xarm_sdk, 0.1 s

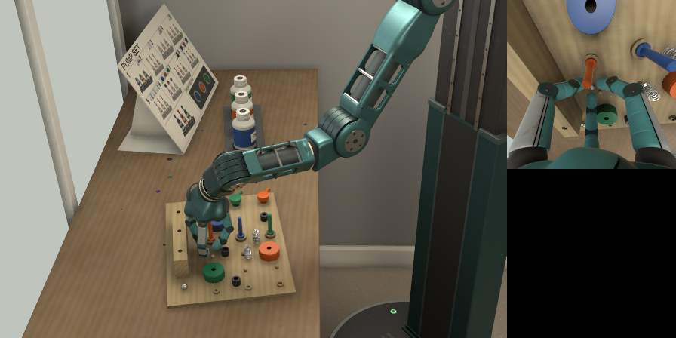R 572 -101 29, 8 -1 -100, -33 94 -4, 20, tips 0 -18 152, 16 9 152, -15 9 152. Base. Camera 1084 1072 1094, -40 -73 -56, -86 51 -5
arm.set_servo_cartesian([572.4, -100.7, 28.9, -177.8, 3.9, -160.8])
arm.set_gripper_position(113)
arm.move_thumb(0.0, -18.4, 152.3)
arm.move_index(15.8, 9.1, 152.4)
arm.move_middle(-15.4, 8.9, 152.2)
base.move(0.0, 0.0, 0.0)

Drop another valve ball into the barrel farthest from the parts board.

arm.set_servo_cartesian([572.4, -100.7, 22.8, -177.7, 3.9, -160.8])
arm.move_thumb(0.0, -17.7, 152.3)
arm.move_index(15.7, 8.9, 152.4)
arm.move_middle(-15.7, 8.9, 152.3)
base.move(0.1, 0.0, 0.0)
